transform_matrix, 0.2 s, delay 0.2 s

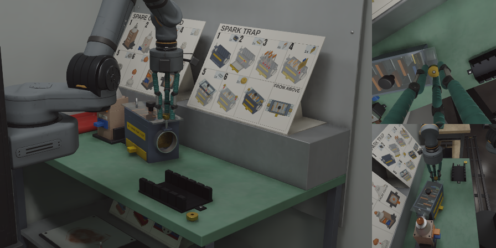R 527 33 159, 0 0 -100, 25 -97 0, 27. Camera -563 -1228 625, 65 70 -29, 73 -68 1
matrix: 0.967 0.254 0.001 0.527 0.254 -0.967 0.002 0.033 0.001 -0.002 -1.000 0.159; gripper: 0.027

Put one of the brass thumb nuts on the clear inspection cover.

matrix: 0.967 0.256 0.000 0.527 0.256 -0.967 0.002 0.033 0.001 -0.001 -1.000 0.159; gripper: 0.042
